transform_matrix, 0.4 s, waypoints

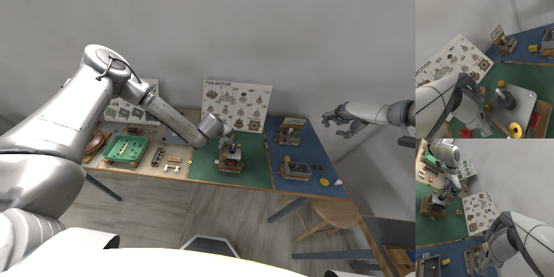R 538 -389 329, 27 -8 -96, 71 69 14, 12, tips 16 30 123, 18 71 124, 6 47 80, -11 43 71. L 592 -22 125, 0 0 -100, -87 49 0, 12, tips 16 -30 123, 18 -71 124, 7 -47 80, -11 -43 71. Base. Head 7 49. Camera 133 8 683, 65 9 -75, 13 -99 0
right matrix: -0.648 0.714 0.266 0.538 0.725 0.685 -0.075 -0.389 -0.236 0.144 -0.961 0.329; gripper: 0.012; thumb: 0.016 0.030 0.123; index: 0.018 0.071 0.124; middle: 0.006 0.047 0.080; ring: -0.011 0.043 0.071
left matrix: -0.485 -0.874 0.000 0.592 -0.874 0.485 -0.001 -0.022 0.000 0.000 -1.000 0.125; gripper: 0.012; thumb: 0.016 -0.030 0.123; index: 0.018 -0.071 0.124; middle: 0.007 -0.047 0.080; ring: -0.011 -0.043 0.071
base: 0.000 0.000 0.000
head: 0.129 0.850

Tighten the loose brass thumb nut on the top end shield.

right matrix: -0.647 0.714 0.266 0.538 0.725 0.685 -0.075 -0.390 -0.236 0.144 -0.961 0.328; thumb: 0.017 0.030 0.123; index: 0.018 0.071 0.123
left matrix: -0.223 -0.975 0.004 0.592 -0.975 0.223 0.000 -0.022 -0.001 -0.003 -1.000 0.124; gripper: 0.013; thumb: 0.017 -0.030 0.123; ring: -0.011 -0.043 0.070
